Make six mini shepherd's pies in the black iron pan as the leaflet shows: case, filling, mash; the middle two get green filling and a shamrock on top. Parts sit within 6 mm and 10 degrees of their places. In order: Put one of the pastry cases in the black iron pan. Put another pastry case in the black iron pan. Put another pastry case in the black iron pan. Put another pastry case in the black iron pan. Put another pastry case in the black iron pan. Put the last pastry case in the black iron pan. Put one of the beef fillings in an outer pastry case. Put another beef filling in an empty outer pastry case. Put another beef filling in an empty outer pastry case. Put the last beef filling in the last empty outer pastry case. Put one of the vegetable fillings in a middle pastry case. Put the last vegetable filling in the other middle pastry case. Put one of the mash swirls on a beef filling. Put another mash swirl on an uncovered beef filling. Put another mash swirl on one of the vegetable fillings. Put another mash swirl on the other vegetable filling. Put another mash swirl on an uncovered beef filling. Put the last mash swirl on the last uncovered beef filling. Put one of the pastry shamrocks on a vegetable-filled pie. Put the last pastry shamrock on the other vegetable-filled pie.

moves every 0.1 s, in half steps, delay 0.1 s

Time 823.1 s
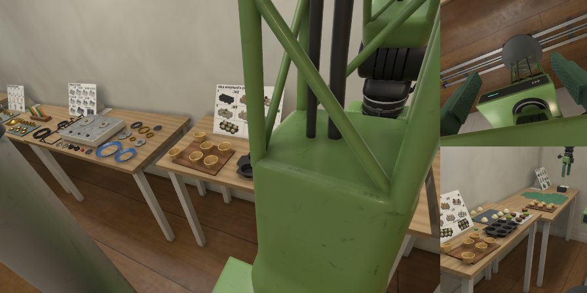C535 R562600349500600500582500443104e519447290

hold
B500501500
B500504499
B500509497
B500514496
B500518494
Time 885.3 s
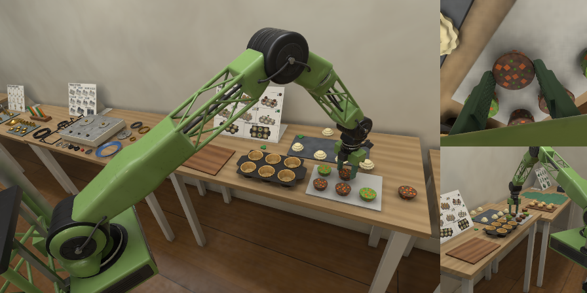C535 R599697442500600500543500410056e526549412

R475452507
R443448515
R416458524
R405472527
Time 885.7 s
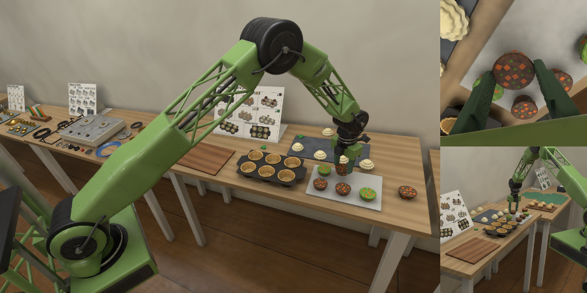C535 R590688445501600500543500410056e519537414

R402486527
R401492529
R399494527
R399496527
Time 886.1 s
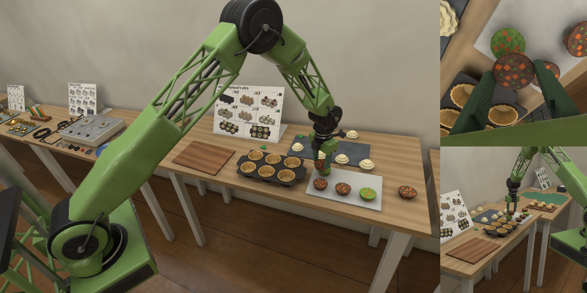C535 R569685451501600500543500410056e509526420

R401496529
R401496529
R401494529
R401496529
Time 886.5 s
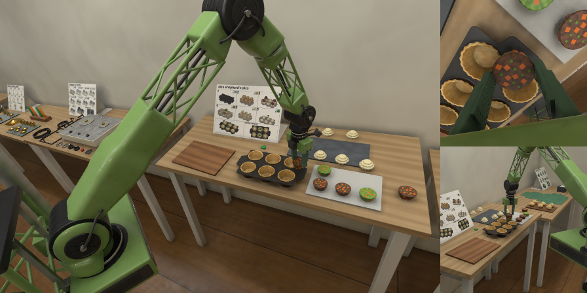C535 R548684457501600500543500410056e498519427

R401496529
R398496529
R399496527
R401496529
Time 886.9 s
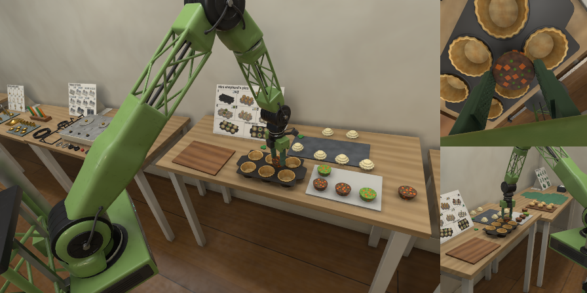C535 R526683463501600500543500410056e488514435

R401496529
R399496527
R412504525
R432514519
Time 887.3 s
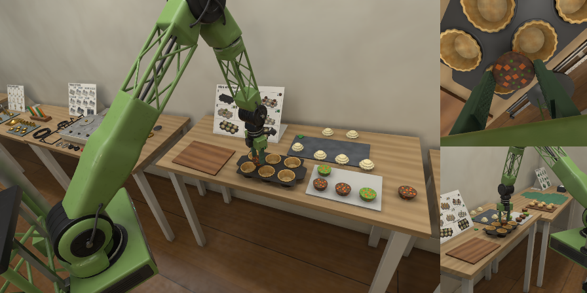C535 R505683469500600500543500410056e476510444

R458516513
R482508505
hold
hold
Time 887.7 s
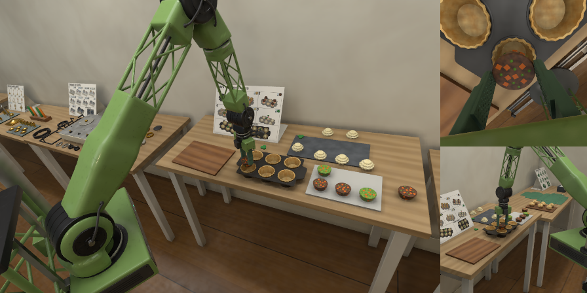C535 R497685471500600500543500410056e474511447

hold
R500520500
R500536500
R501540501
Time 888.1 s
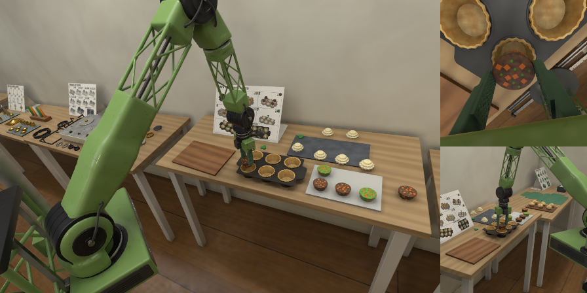C535 R497688471500600500543500410056e476514449

R500528500
R500520500
R500516500
R500508500
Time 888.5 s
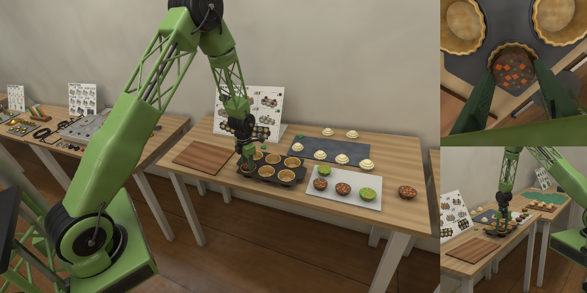C535 R497694471500600500543500410056e478519451

hold
hold
R500500500500500500515
R500498500500500500507
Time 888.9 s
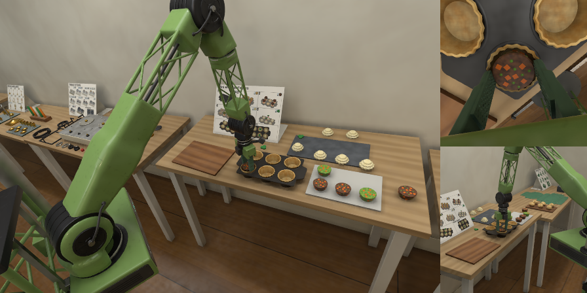C535 R497695471500600500543500410056e478519451

hold
hold
hold
hold
R510492495
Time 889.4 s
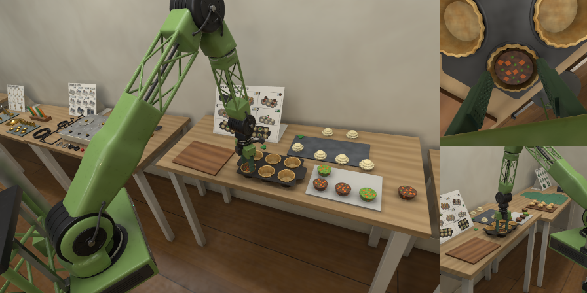C535 R497694471500600500543500410063e478519451

R525478487
R550474472
R576482458
R594492450
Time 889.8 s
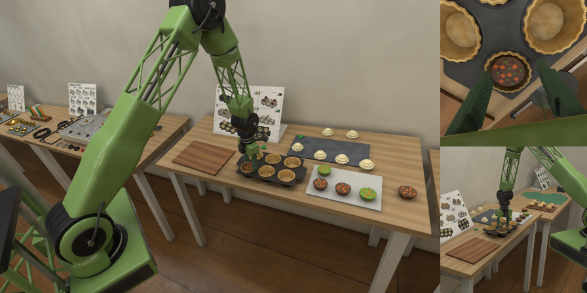C535 R505690467500600500543500410063e483516443

R597492447
R595492446
R597494447
R598494449
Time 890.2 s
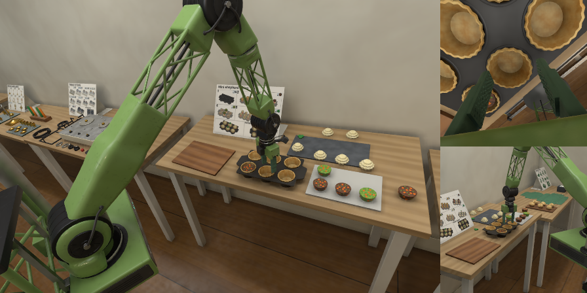C535 R526689456500600500543500410063e495517430

R598494449
R597492447
R597492447
R597492447
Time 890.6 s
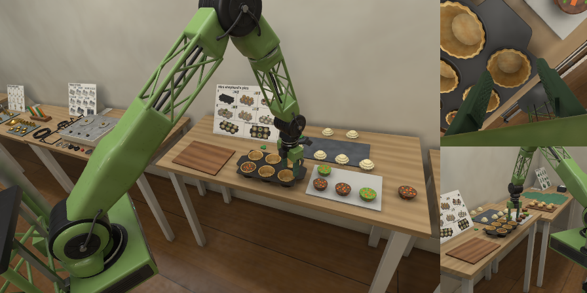C535 R547687445500600500543500410063e504520418

R598494449
R587502455
R568514464
R541516478
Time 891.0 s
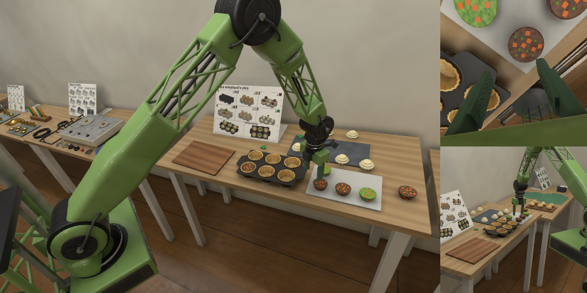C535 R566687434500600500543500410063e513525409

R519510491
hold
hold
hold
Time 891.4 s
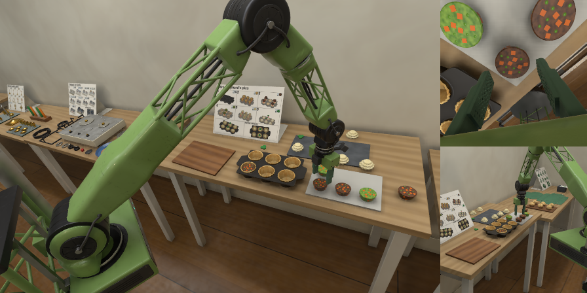C535 R570689432500600500543500410063e515527408

hold
R496516502500500500509
R494534503
R496538502
R497528500
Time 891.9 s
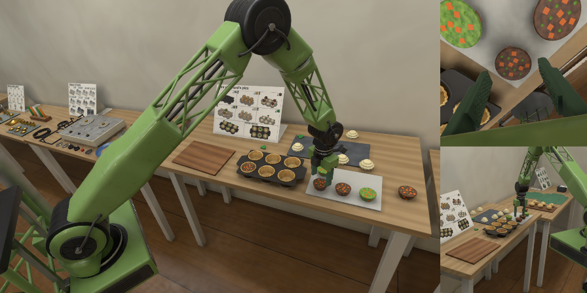C535 R569693433500600500543500410072e516530410

R499520499
R501516501
hold
hold
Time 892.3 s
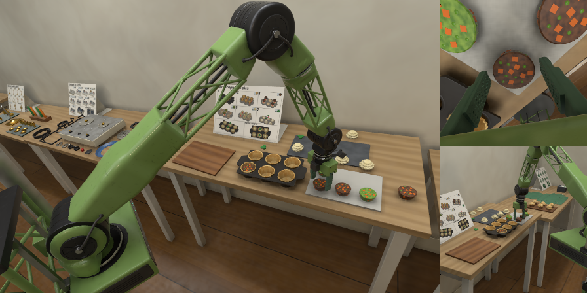C535 R569697433500600500543500410072e518533410

hold
hold
R499500499500500500477
hold
R500500500
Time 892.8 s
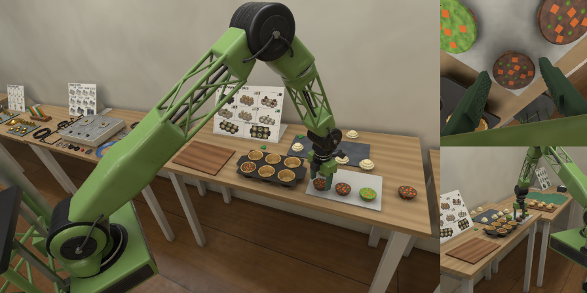C535 R569697433500600500543500410060e518533410

hold
hold
hold
R500496500
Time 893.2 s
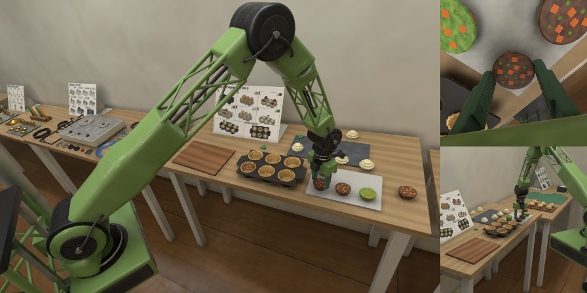C535 R569697433500600500543500410056e518533410

R499478501500500500490
R493458507
R470444527
R449444548
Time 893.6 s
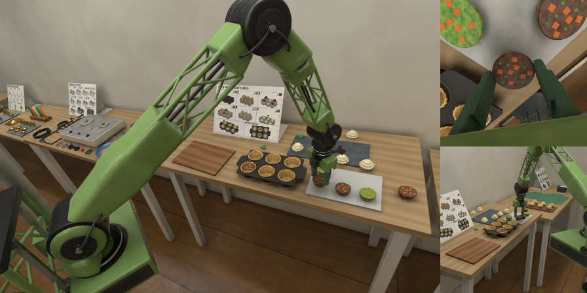C535 R566690435500600500543500410056e513527411

R435456565
R427472571
R424486574
R421490575
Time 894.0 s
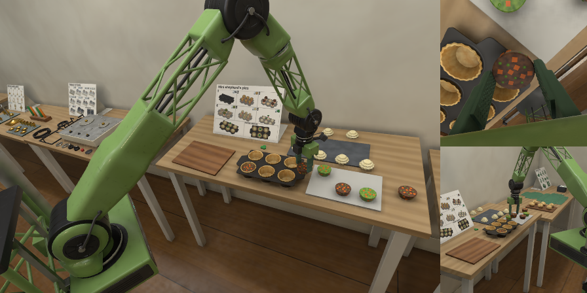C535 R551683450500600500543500410056e502519421

R424494574
R424498574
R424500574
R424500574
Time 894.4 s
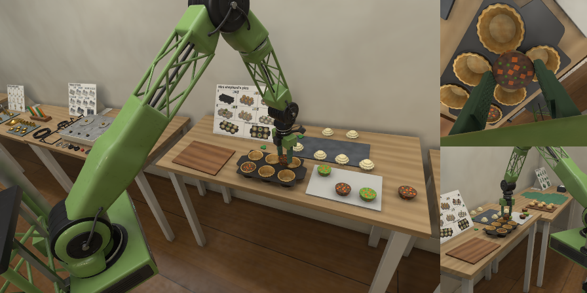C535 R535682466500600500543500410056e492517434

R423500573
R423500573
R424500574
R427502571
